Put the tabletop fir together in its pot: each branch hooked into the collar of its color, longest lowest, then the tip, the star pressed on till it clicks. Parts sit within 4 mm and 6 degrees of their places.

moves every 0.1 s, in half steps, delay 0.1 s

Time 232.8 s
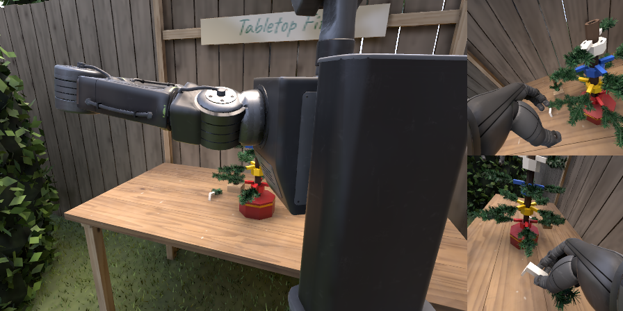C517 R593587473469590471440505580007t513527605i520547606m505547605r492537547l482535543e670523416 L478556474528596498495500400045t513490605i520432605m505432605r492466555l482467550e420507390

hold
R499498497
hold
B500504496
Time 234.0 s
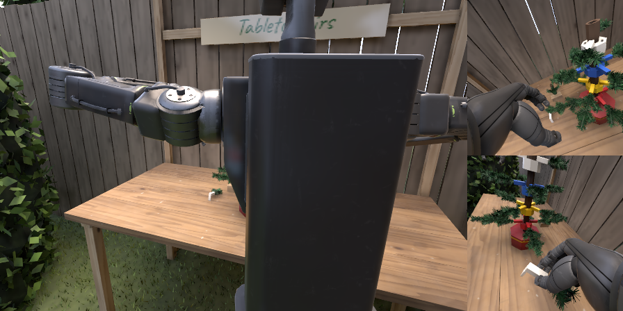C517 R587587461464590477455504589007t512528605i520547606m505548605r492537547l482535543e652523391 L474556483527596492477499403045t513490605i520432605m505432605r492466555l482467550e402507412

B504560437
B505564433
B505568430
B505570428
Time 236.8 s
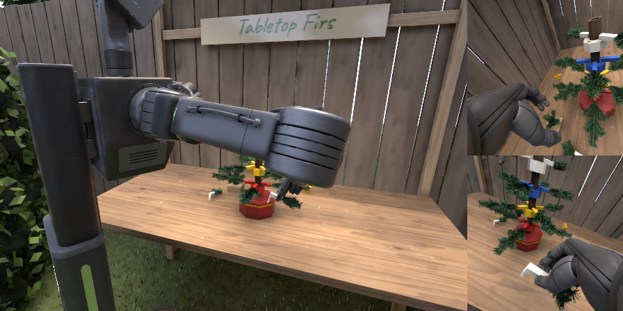C517 R535586429459590513540505592007t512528605i520547606m505548605r492537547l482535543e524523333 L479557528512596474410499455045t513490605i520432605m505432605r492466555l482467550e378507537

R502420548479520494500 L497550503496520498500
R505400562471528492500 L496564505496526498500
R505390573467532491500 L495574507496530498500
R505386578465536490500 L495580507496532498500
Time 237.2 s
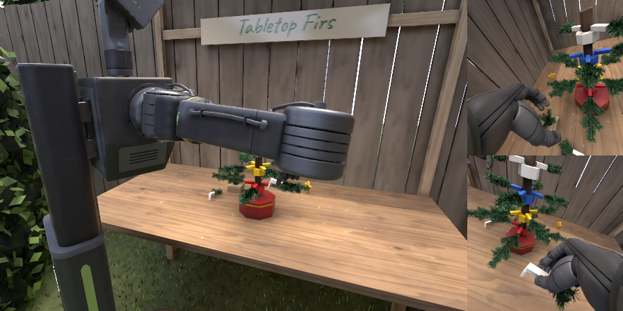C517 R536573437463593505551516585007t512528605i520547606m505548605r492537547l482535543e530521340 L478565529508595471406498467045t513490605i520432605m505432605r492466555l482467550e379510538

R506388580464538492500 L495582507494532498500
R505390584466540493500t502516494e557438636 L493582506494532498500
R500390589468542493500e545410639 L493582506494532498500
R499390592473542493500e526386642 L493582506496532498500
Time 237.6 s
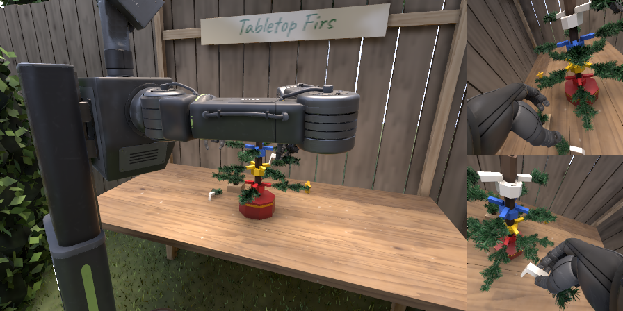C517 R537556450466594495567528569007t512528605i520546606m505548605r492537547l482535543e539514360 L478578530503594467401498484045t513490605i520432605m505432605r492466555l482467550e382515539

R495392597482544491500e505372630 L495582507496532498500
R493398597494544489500e485368617 L495582507496532498500
R489412591511540485500e473380588 L496582505496532498500
R485426578523534481500e465396559 L494584504496534498500
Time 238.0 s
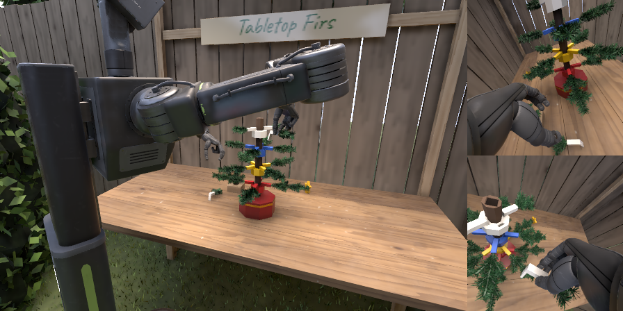C517 R537540465470595496582528549007t511527605i520546606m505548605r492537547l482535543e539494378 L477591531498593465400498502045t513490605i520432605m505432605r492466555l482467550e387522540

R485446563535524478500e468422530 L495584502496534498500
R484464550540516475500t504516495i498490496m499494497e478450512 L497584503496532498500
R483486543537510478500 L497584503496532498500
R481504542531506482500 L497582503496532498500
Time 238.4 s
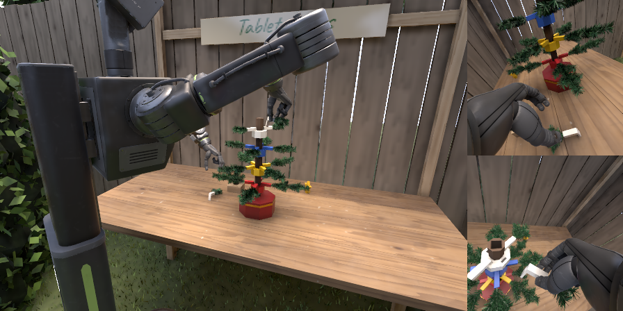C517 R535534475482597517590509543007t512527605i520546606m505548605r492537547l482535543e534484382 L476605532491593463402499520045t513490605i520432605m505432605r492466555l482467550e393531540

R480518539522502488500 L497572503496528498500
R481522536 L497558503496522498500
R486518523 L497536501498514499500
R491510511503500499500
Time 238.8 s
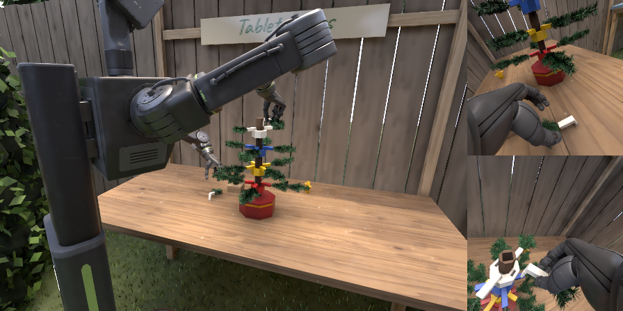C517 R532537482488596526591500542007t512527605i520546606m505548605r492537547l482535543e535485386 L476615533487592462405500533045t513490605i520432605m505432605r492466555l482467550e399538538

hold
hold
hold
R496498505494506493500 L502514490500506500500t500497500i500503500m500503500
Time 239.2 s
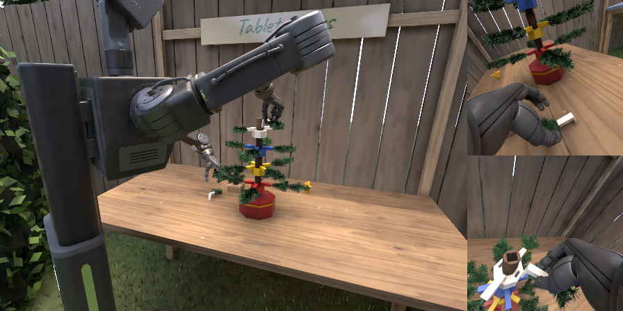C517 R532537482488596526591500542007t512527605i520546606m505548605r492537547l482535543e535485387 L475616533486592463406500534045t513490605i520432605m505432605r492466555l482467550e400539538

R491496511487510488500 L505528483500512500500t500495500i500505500m500505500
R486496518483514482500e466458566 L506544474500516500500i500505500m500505500e537526489
R485498520482514482500e458448571 L505552472500516500500t500495500i500505500m500505500e539528488
R489502515485512485500e464458557 L502550475501512498500t500495500i500506500m500505500
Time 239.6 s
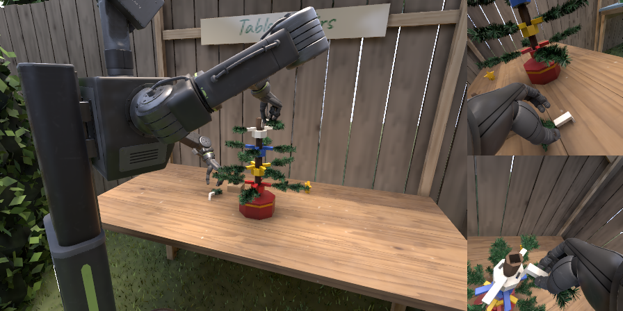C517 R531537484496598520593497537007t512527605i520546606m505548605r492537547l482535543e531480395 L476621530484592463409500540035t513485605i520438606m505437605r492466555l482467550e404542537

R493506506e479478537 L496546477t500495500i500506500m500505500
R498514499e492496520 L495538481t500495500i500506500m500505500
R500520496 L495530485t500494500i500506500m500505500
R500528496 L496520488t500494500i500506500m500505500
